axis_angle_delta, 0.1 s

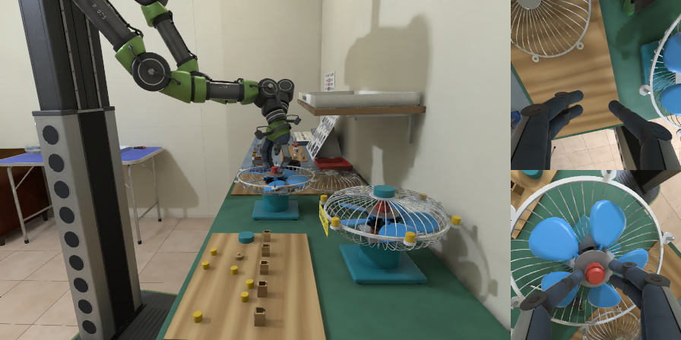R 582 44 161, -12 8 -99, -80 59 14, 36, tips 0 -27 146, 12 26 147, -12 26 147. L 557 267 172, 0 -1 -100, -18 -98 1, 36, tips 0 27 146, 12 -26 146, -12 -26 147. Base. Camera 764 -911 407, -24 94 -25, 97 24 -3

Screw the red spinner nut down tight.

right position: 0.1 0.0 0.0; rotation: 0.01 -0.01 1.00 31.5; gripper: 3.6; thumb: 0.0 0.1 -0.1; index: 0.0 0.0 0.0; middle: 0.0 0.0 0.0
left rotation: 1.00 -0.03 -0.03 0.1; gripper: 3.5; thumb: 0.0 0.0 0.0; index: 0.0 0.1 0.0; middle: 0.0 0.0 0.0
base: 0.0 0.0 0.0
